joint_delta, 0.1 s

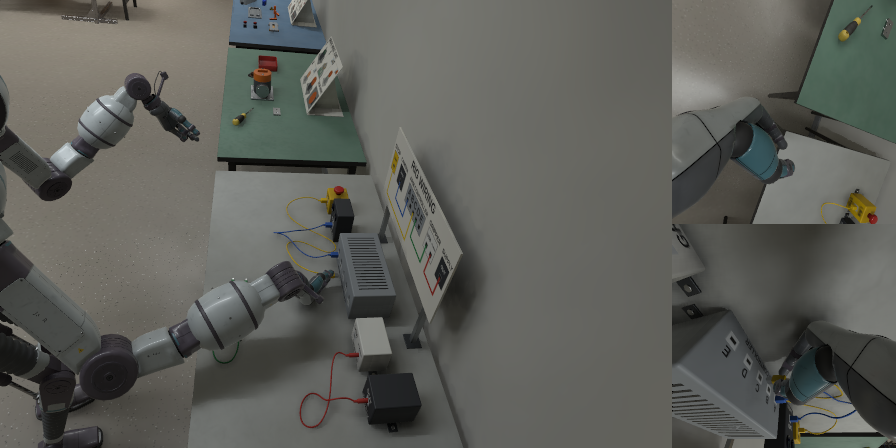R joints 46 28 -12 83 52 -61 165, 887 -302 850, 90 42 -13, -19 10 -98, 2, tips 24 42 153, 24 71 155, 9 56 78. L joints 31 23 23 115 41 -100 119, 668 432 967, 67 -64 -37, 0 -50 86, 10, tips 22 -36 153, 23 -80 155, 9 -54 93. Torso joints 492. Base. Camera 362 -1087 1885, 42 63 -65, 88 -45 14

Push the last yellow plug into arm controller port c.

R500500500500499500500498t501509498i501492497m500500500 L500500500500500500500501t500500500i500500500m500500500
